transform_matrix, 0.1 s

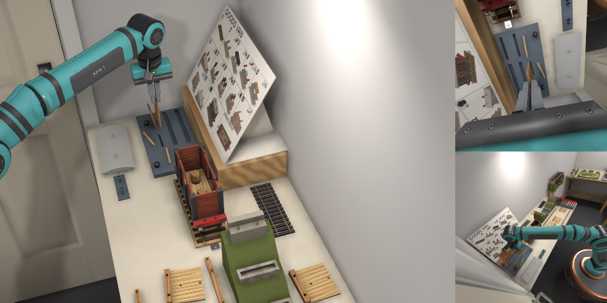R 831 292 190, 0 0 -100, -98 21 0, 4. Base. Camera 353 -1095 1243, 34 67 -66, 87 -48 -4
matrix: -0.208 -0.978 0.004 0.831 -0.978 0.208 0.003 0.292 -0.003 -0.004 -1.000 0.190; gripper: 0.004
base: 0.000 0.000 0.000

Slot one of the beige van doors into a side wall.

matrix: -0.208 -0.978 0.003 0.822 -0.978 0.208 0.002 0.248 -0.002 -0.003 -1.000 0.240; gripper: 0.000
